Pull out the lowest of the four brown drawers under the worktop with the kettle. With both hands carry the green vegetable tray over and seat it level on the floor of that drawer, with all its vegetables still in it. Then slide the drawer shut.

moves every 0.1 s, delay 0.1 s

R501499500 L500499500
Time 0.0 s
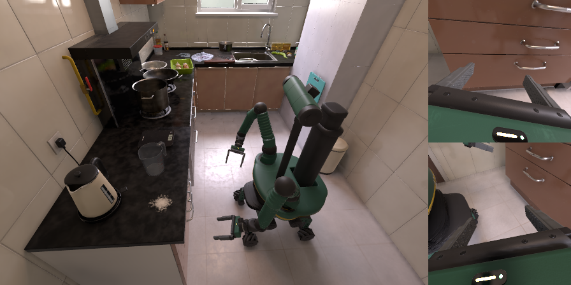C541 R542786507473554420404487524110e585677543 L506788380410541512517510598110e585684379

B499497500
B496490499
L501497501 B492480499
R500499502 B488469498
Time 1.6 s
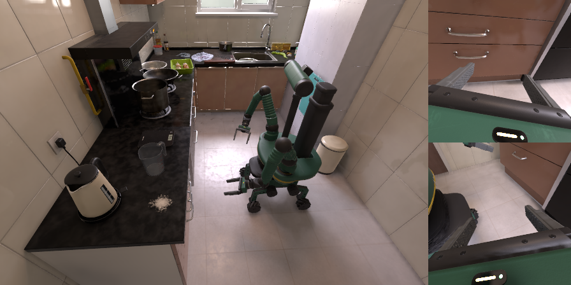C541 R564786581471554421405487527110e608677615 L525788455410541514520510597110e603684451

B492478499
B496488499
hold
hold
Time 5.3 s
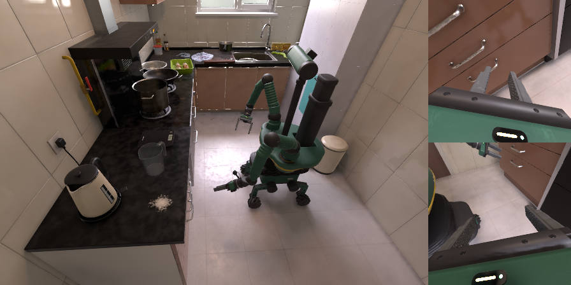C541 R567765591470554421405487527110e611657626 L505789450414550508541559570040e587680459

L478519483482506500500
L478519484482506500500
L478519483483506500500
L477519483483506500500
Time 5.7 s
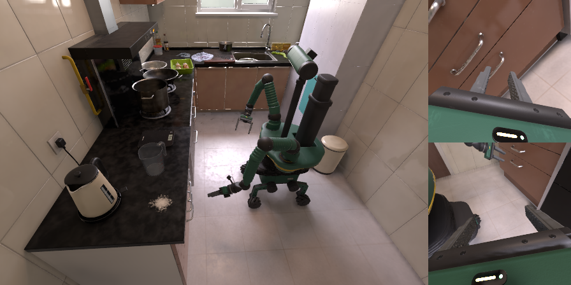C541 R567765591470554421405487527110e611656626 L495798443415552504547574547040e579690460

L477519483482506500500
L478519483482506500500
L478518484482506500500
L479517484483505500500
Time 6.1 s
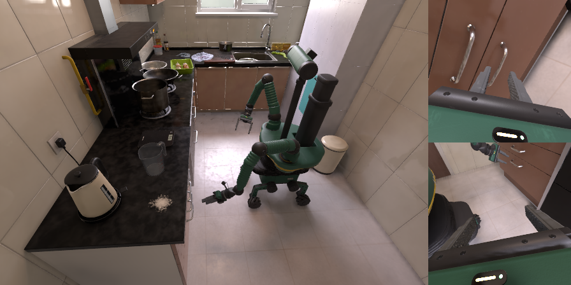C541 R567765591470554421405487527110e611656626 L485807435415553499551583522040e573702462

L483514487487504500500
L488509491491502500500
L495503495495501500500
L499499498498500500500
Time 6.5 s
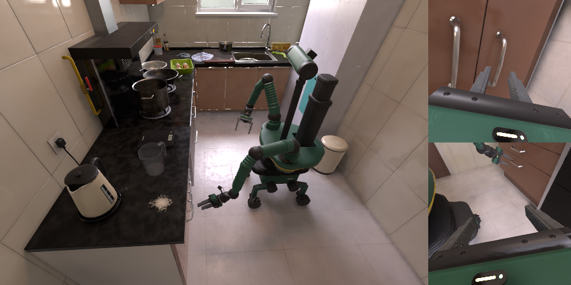C541 R567765591470554421405487527110e611656626 L479813431415553495553585505040e569712464

hold
hold
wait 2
L501497500
hold
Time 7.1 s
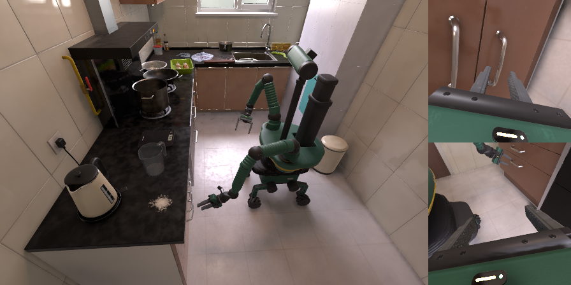C541 R567765591470554421405487527110e611657626 L478813430415553494553585504040e569713464

hold
hold
L494502500500500500496
L487506500
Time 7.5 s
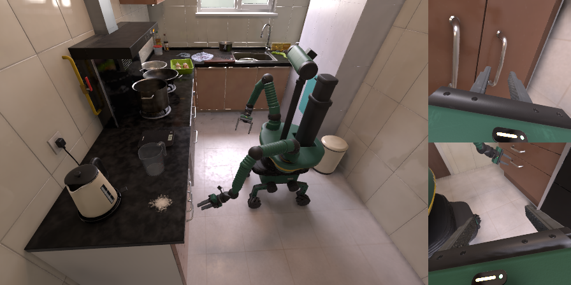C541 R567765591470554421405487527110e611657626 L478813430415553494553585504040e569712464

L482511500
L478512499
L476513499
L477513498
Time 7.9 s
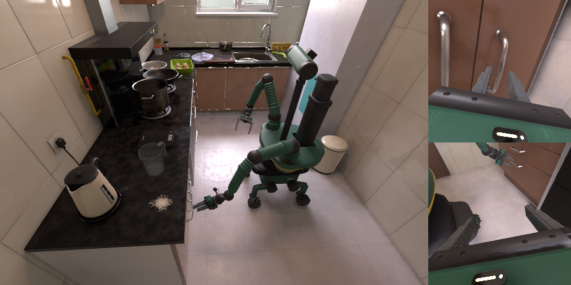C541 R567765591470554421405487527110e611656626 L471818430416553495553585504036e568721464

L481511499
L485508499
L492503499
hold
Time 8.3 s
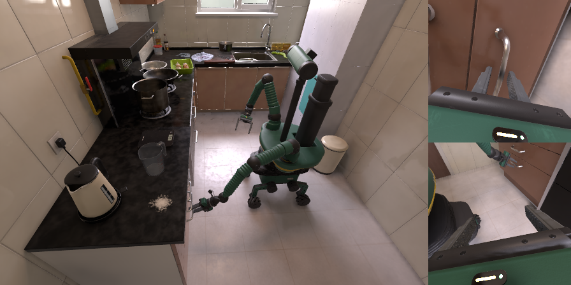C541 R567765591470554421405487527110e611656626 L462824429416553495553585504036e569734464

L500498500
L500498501500500500464
hold
hold
hold
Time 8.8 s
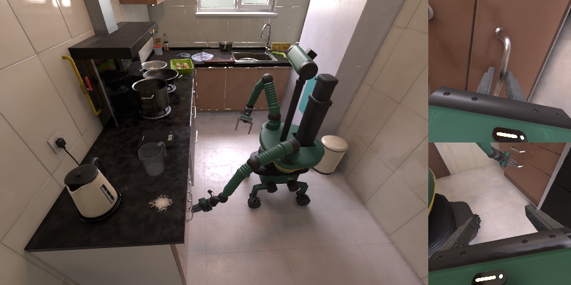C541 R567765591470554421405487527110e611656626 L461824429416553494553585504026e569735464

L499496500
L499496500500500501500
L500496500
L507496500
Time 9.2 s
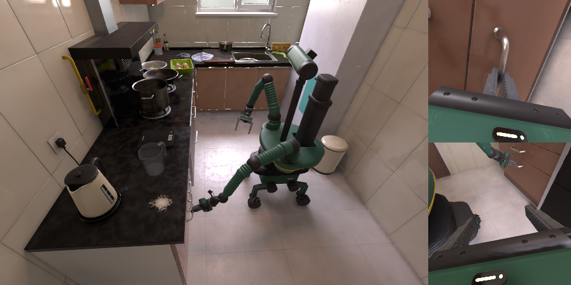C541 R567765591470554421405487527110e611656626 L462824429416553494553585503011e569736464

L516496501
L530497502
L543497502
L551497503
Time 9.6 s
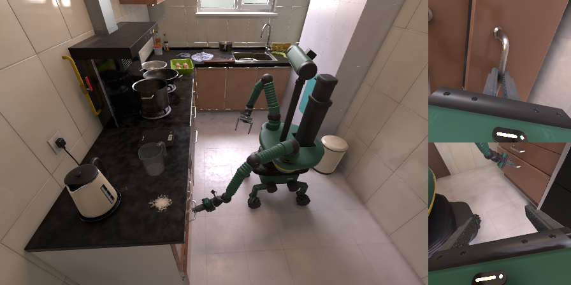C541 R567765591470554421405487527110e611657626 L470824430415552494552585502011e568730464

L551497503
L550497503
L551497503
L552497504
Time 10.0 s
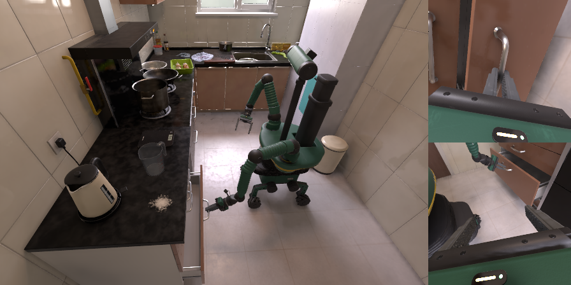C541 R567765591470554421405487527110e611657626 L493824431415553493553585503011e569717462

L553497504
L553497504
L552497504
L553497504
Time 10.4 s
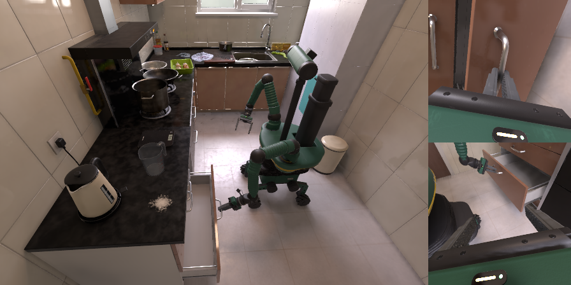C541 R567765591470554421405487527110e611656626 L516824432415553493553585503011e572713459

L554497504
L555497505
L555497505e508507486
L555497505
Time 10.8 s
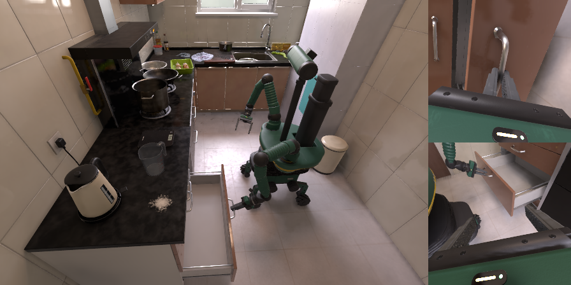C541 R567765591470554421405487527110e611657626 L539824434415552494552585503011e576713453

L554497505
L549497505
L543497505
L532497504
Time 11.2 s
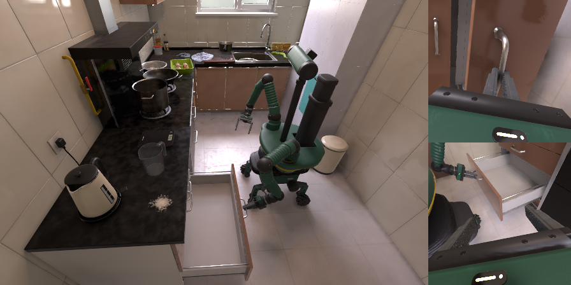C541 R567765591470554421405487527110e611657626 L560824435415552494552585502011e581719445

L523497504
L512497503
hold
L502497503
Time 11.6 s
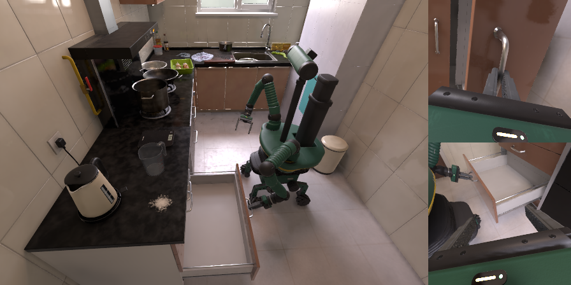C541 R567765591470554421405487527110e611657626 L568824436415552494552585503011e584722441

hold
L502497503501500500527
hold
hold
hold
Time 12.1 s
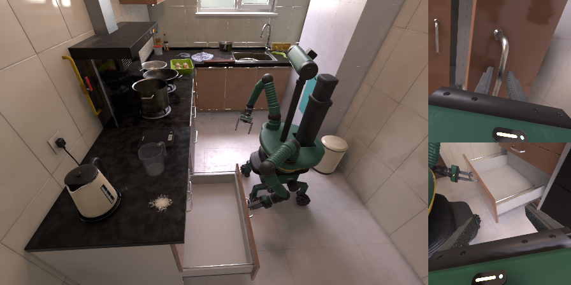C541 R567765591470554421405487527110e611657626 L569823436415553494552585503037e584722441

L501498500
L508493501
R499497501500501500500 L516486502501499500500
R494492505501504500500 L519474503502498500500e512478490
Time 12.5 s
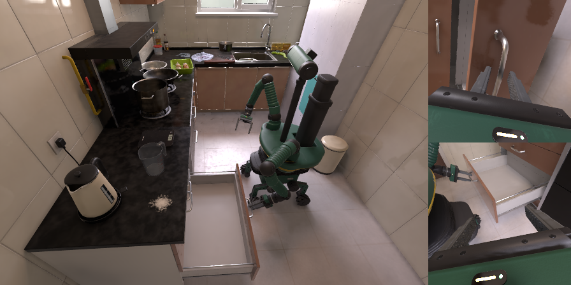C541 R567765591470554421405487527110e611657626 L570823437415553494553585503038e584722441

R488486511502509500500 L515463502504497500500e513466493
R482479517503514499500 L500459501507497500500
R477474521503517499500 L483459499508496501500
R475472522503518500500 L471463499509497502500
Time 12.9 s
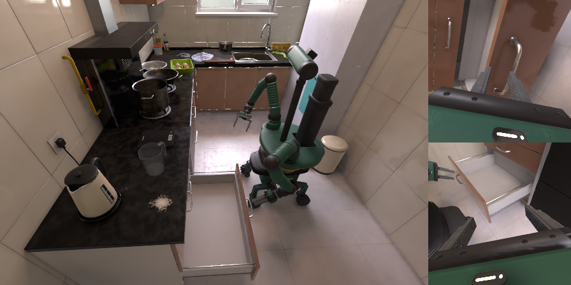C541 R562760596461556427409487538110e615653620 L575809437416554494553584511038e588709440

R475472523503518500500 L465467500509498502500
R475472523503518499500 L460471499509498502500
R475472523503519499500 L457474499510499503500
R476471523504519500500 L455477499510500504500
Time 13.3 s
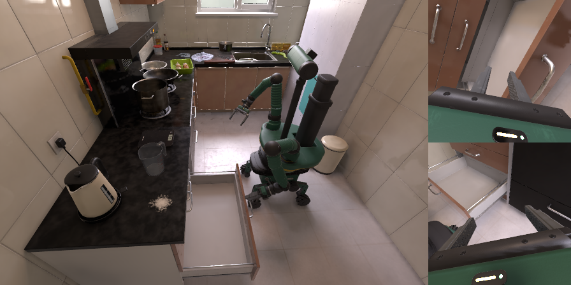C541 R549747606443561445424486563110e623648607 L558794437414552498549583526038e587689450

R477471524504518500500 L453478499509500504500
R477471524504518500500 L453478500509499503500
R476472524503519500500 L453476501510499503500e498488516
R476471523503518499500 L453474503511499503500
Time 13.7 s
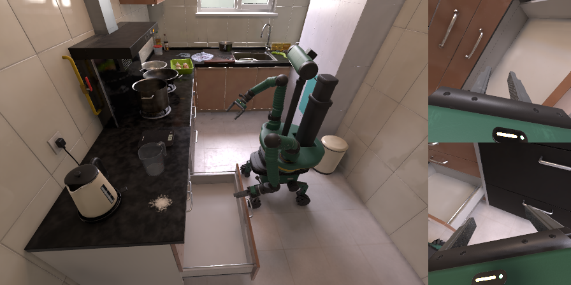C541 R539735616431564466444482581110e630647595 L537785436412547505545581538038e588681458

R475470522503517499500 L454471507511498503500
R475469520502517499500 L459467513512496502500
R476469517501515500500 L463463518513495502500
R477470514500513500500 L469461523513494501500
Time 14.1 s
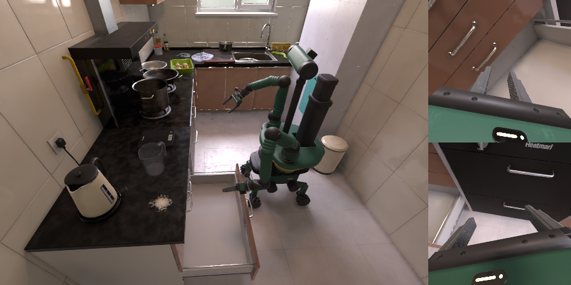C541 R527723625426566486465481592110e633647590 L518773440410542510541574554038e588675465

R478472510499510500460 L474460527513493500500
R480474507498508500460 L480458531513492499500
R481476504497507500460 L486458533512492499500
R483478501497505500460 L490459535512492498500
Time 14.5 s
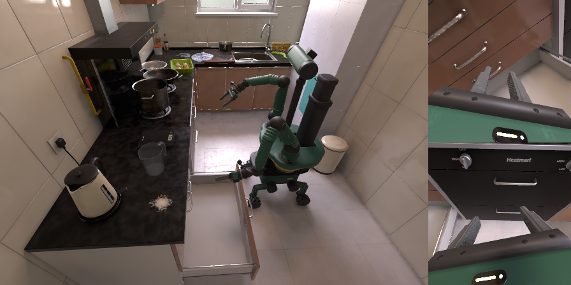C541 R519713628426567495477482596089e632647590 L508758450409541509535563570038e596663475

R484480499496503501464 L493460536512492497500
R485481498496501501500 L497460537511492497500
R486482496496500501500 L500460538510492497500
R487482494495500501500 L501461538510491497500
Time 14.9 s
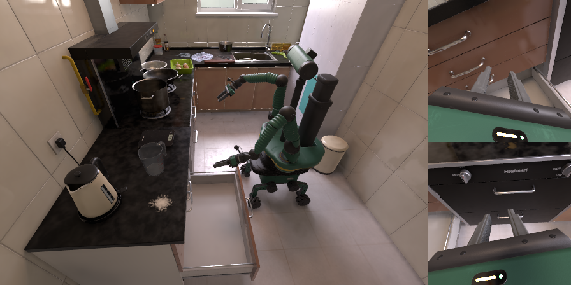C541 R511703628426567494482488598038e629647593 L504739467410543504526546585038e610653487

R487483494495500501500 L501461538511491497500
R487483494495500501500 L501461538511492497500
R488484494495500501500 L501463536510492497500
R491486495 L502471529508493497500
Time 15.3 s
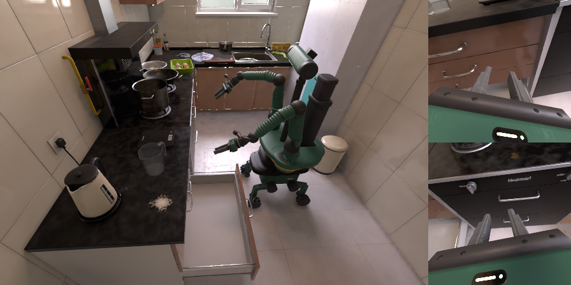C541 R505697625425565489482496598038e626647597 L504723483411546500516531594038e627648494

R493490497498499500500 L502478522506495498500
R494491497498499500500 L501482518505497498500
R495492497497500501500 L501482517505497499500e508500509
R493490496497500501500 L501478522506495499500e509501515
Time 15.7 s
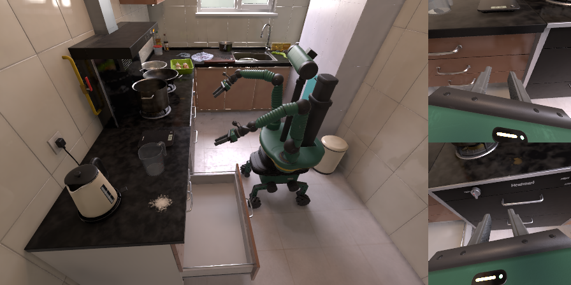C541 R502693624426565486481499598038e623647600 L505715492413549498511522597038e634647496

R490486495496500501500 L502469531508493497500e510501517
R488484495496500500500 L502463540510492496500e508500512
R487483494496499501500 L502462541511492497500e504500504
R487483493495499501500 L502462538511491497500
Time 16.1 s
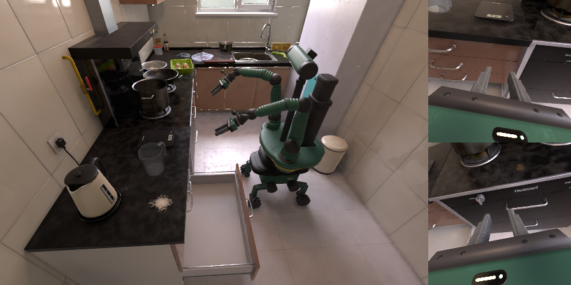C541 R497687622425564482481505598038e620648603 L505701507415553496500509600038e638647502

R487482493495500501500 L502461538511491497500
R488483494495500501500 L502462538511492497500
R488483494495499501500 L502464537510492497500
R489485494496499501500 L502469532509493497500
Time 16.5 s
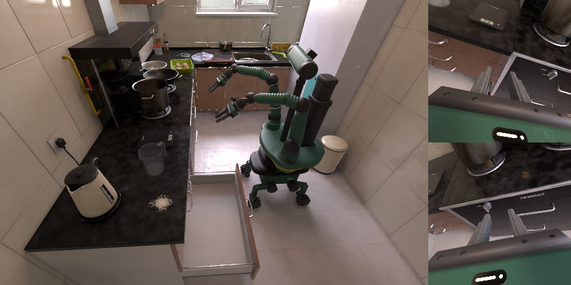C541 R491681619425562477480512597038e615650607 L506685523419558494487493599038e636647501

R492488495497500501500 L501475524507495498500
R496492497 L501484514504497499500
R499495498 L501492505
L501497500501500500500
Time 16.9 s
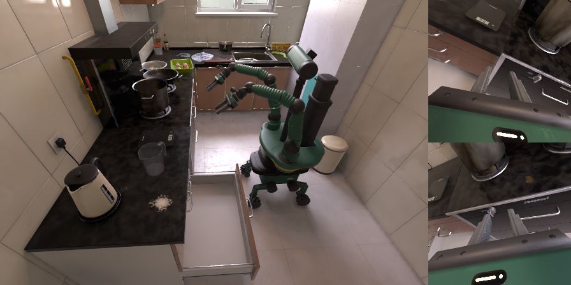C541 R488677618425561475480516597038e612651610 L506677532421561493480485597038e627648499

R501498499
hold
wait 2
R501497499 L501499498
R502496499
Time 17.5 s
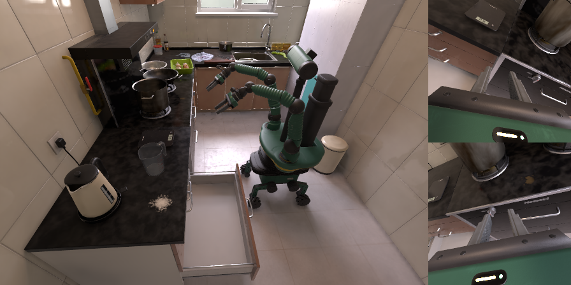C541 R488677618425561475480516597038e612651610 L506677533421561494480484597038e627648499

L502499499
R501498499
hold
hold
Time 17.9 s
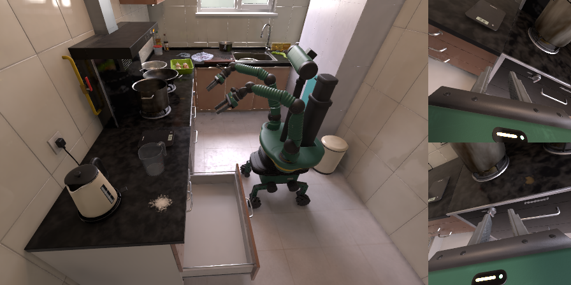C541 R488677618425561475480516597038e612651610 L506677533421561494480484597038e627648499

B500498500
B501494500
B503489500
B504485500
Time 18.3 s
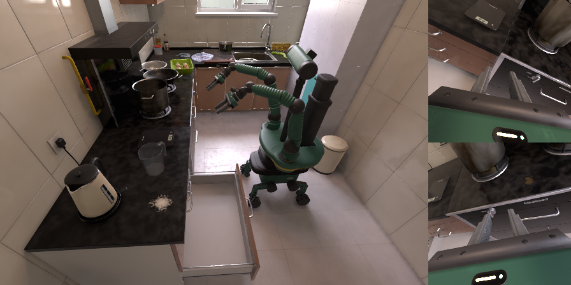C541 R488676618425561475480515597038e611651611 L506677533421561494480484597038e627648500

B504481500
B505477500
L501498501 B507473500
B508468500
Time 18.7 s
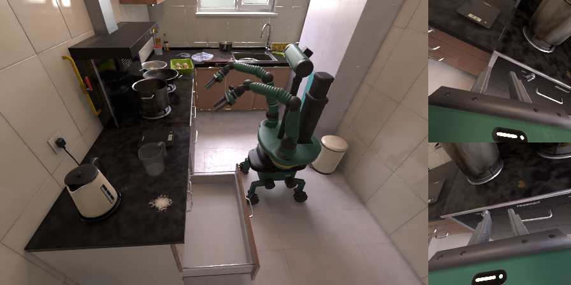C541 R485676628424561475480515597038e609651619 L503677543421561494480484597038e624648508

B508464500
B509461500
B510457500
B511453499
